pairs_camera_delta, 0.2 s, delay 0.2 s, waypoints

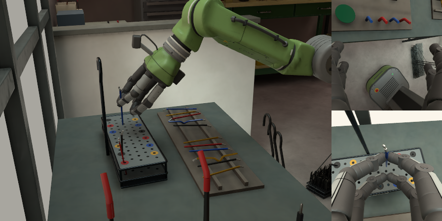R -84 -14 821, -65 72 23, -15 -42 90, 0, tips 18 -7 147, 18 8 147, -18 6 146, -18 -7 146. L 372 113 376, -46 64 61, -8 -72 69, 126, tips 18 74 147, 18 -74 147, -18 -74 147, -18 74 147. Base. Camera 394, -3 -93 -37

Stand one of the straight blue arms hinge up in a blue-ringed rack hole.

R: position x=-4 y=+3 z=-2 rotation rx=-3.4 ry=+3.3 rz=+1.3 grip=+1 thumb thumb_x=+0 thumb_y=+4 thumb_z=-2 index index_x=+0 index_y=-5 index_z=-3 middle middle_x=+0 middle_y=-3 middle_z=-1 ring ring_x=+0 ring_y=+4 ring_z=-1 | L: position x=+0 y=+0 z=+0 rotation rx=+0.0 ry=+0.0 rz=+0.1 | base forward=+0 left=+0 turn_left=+0.0
